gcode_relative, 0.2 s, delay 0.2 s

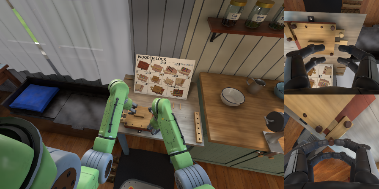R 458 13 879, 0 0 -100, 75 -66 0, 11, tips 18 -14 131, 18 13 130, -18 6 127, -18 -7 127. L 495 213 960, 17 1 -98, -8 100 -1, 30, tips 18 23 130, 18 -23 130, -18 -23 131, -18 23 131. Base. Camera 107 19 1646, 61 15 -78, 24 -97 0

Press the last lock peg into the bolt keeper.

T1 G91 G1 X0.7 Y0.6 Z-4.5 A0.0 B0.0 C0.0 S0.0
T1 M100 (thumb) -0.1 2.5 -1.4
T1 M100 (index) 0.0 -2.4 -1.7
T1 M100 (middle) 0.0 -1.1 -0.8
T1 M100 (ring) 0.0 1.6 -0.8
T2 G91 G1 X0.0 Y0.0 Z0.0 A0.0 B0.0 C0.0 S30.5
